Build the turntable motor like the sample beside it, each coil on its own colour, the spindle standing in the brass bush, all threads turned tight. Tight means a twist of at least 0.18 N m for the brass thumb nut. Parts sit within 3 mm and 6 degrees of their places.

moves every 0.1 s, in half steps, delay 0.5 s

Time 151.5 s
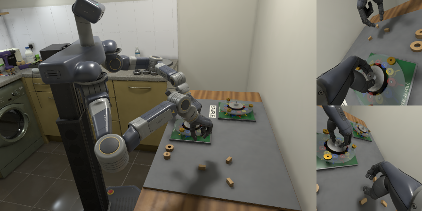C527 R536643452500600500585500553026t515526624i524567625m506568625r490540566l479539559e458607386 L535657507500600500434500575018t515469624i522436625m506437624r490457556l478459551e487602600

R478504550500434500500e547502530 L498478500t500510500r500503503l500502505e506482499
R478506550500434500500e550500534 L496460502500498500500t500506501i501497501m501495501r500502506
R478508550502434500500e554500541 L495450511500492500500t500501500i501500500r500501504
R478508550500434500500e557496545 L491448523500482500500r500500503l501500502
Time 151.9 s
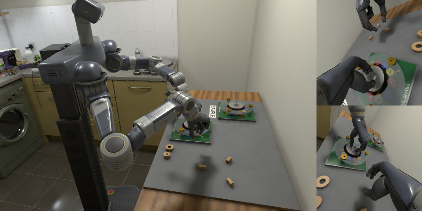C527 R532643462500600499555501583034t515523624i524572625m506572625r490540566l479539559e464608389 L535657507500600500432500573024t515472624i522433625m505434625r490457556l478459551e487603600

R478510550500434500500e558496551 L487464543500464500500t500499500r500500502l501500502
R478512550500432500500e558496557 L481488560500448500500r500500502
R480514550500434498500e555496563 L480508566500442500500r500500502l500500502
R480516548500436498500e551492565 L480520562500444500500r500500502l500500502
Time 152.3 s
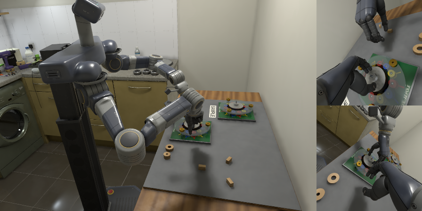C527 R528645473500600500508500600034t515523624i524572625m506572625r490540566l479539559e475608397 L535652508500600500430500571039t515481624i523426626m506427625r490460561l478461555e488598601

R483516540500446500500 L484524546500458500500r500500502
R486514531500460500500 L488522531500472500500r500500502
R490508515500478500500 L492514515502486502500
L496504502
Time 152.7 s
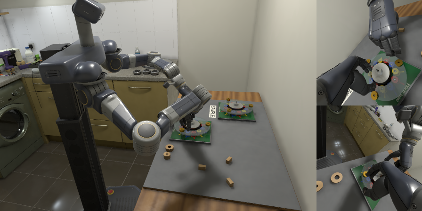C527 R524647482500600500463500593034t515523624i524572625m506572625r490540566l479539559e484607405 L533646516500600500414500552038t515480624i523427625m506427625r490460563l479461557e485596605

hold
hold
hold
hold
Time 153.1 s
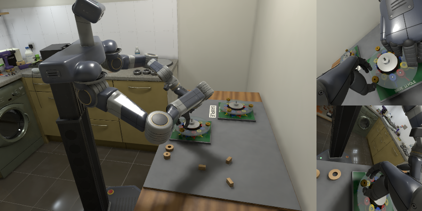C527 R521651492500600500428500569034t515523624i524572625m506572625r490540566l479539559e494606418 L530651528500600499402501520038t515480624i523427625m506427625r490460566l478461559e480601609

hold
hold
hold
L498500498
